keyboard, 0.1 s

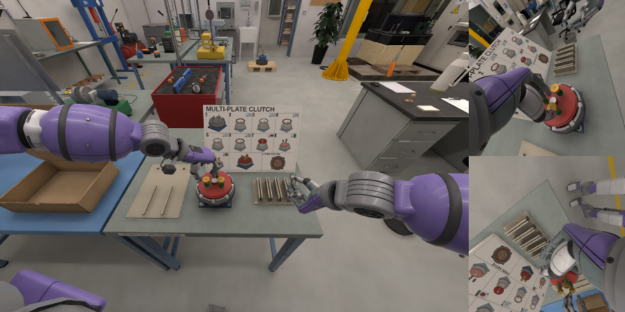R 185 416 291, -38 33 87, -3 93 -36, 14, tips 14 23 124, 24 50 125, 7 52 125, -10 43 56. L -97 433 341, -1 100 0, -86 -1 -52, 33, tips 15 -23 124, 23 -70 125, 6 -70 125, -10 -41 62. Base. Head 14 45. Camera 1437, 0 70 71, 100 0 0

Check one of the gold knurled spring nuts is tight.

L> d4 r1 q8 x1
